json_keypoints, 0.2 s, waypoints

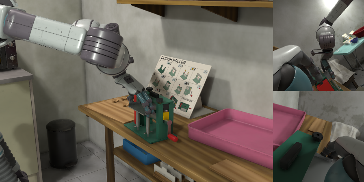R 606 -255 940, 28 4 -96, 16 -99 1, 119, tips 22 -25 145, 31 138 148, 7 137 152. L 632 136 1090, -7 -52 -85, 11 84 -52, 40, tips 22 -28 153, 30 -88 155, 6 -88 154. Camera 60 -1564 1433, 36 89 -28, 93 -38 -1
{"right": {"points": [573.3, -259.2, 1055.0, 595.4, -186.2, 939.2, 617.2, -323.4, 940.2], "thumb": [22.3, -25.0, 144.8], "index": [30.5, 138.3, 147.8], "middle": [6.5, 137.4, 151.6]}, "left": {"points": [639.9, 198.6, 1192.6, 635.4, 161.7, 1074.6, 628.5, 111.0, 1106.0], "thumb": [21.7, -27.6, 153.3], "index": [30.2, -87.8, 154.7], "middle": [5.7, -88.3, 154.4]}}

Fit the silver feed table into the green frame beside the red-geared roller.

{"right": {"points": [573.3, -257.5, 1056.1, 596.2, -185.1, 940.1, 617.7, -322.4, 941.9], "thumb": [19.0, -19.9, 145.8], "index": [30.1, 126.4, 151.7], "middle": [7.1, 124.6, 153.7]}, "left": {"points": [639.2, 199.7, 1193.0, 636.1, 162.4, 1075.0, 628.6, 111.6, 1106.7], "thumb": [21.7, -27.8, 153.3], "index": [30.2, -87.4, 154.7], "middle": [5.7, -87.7, 154.4]}}
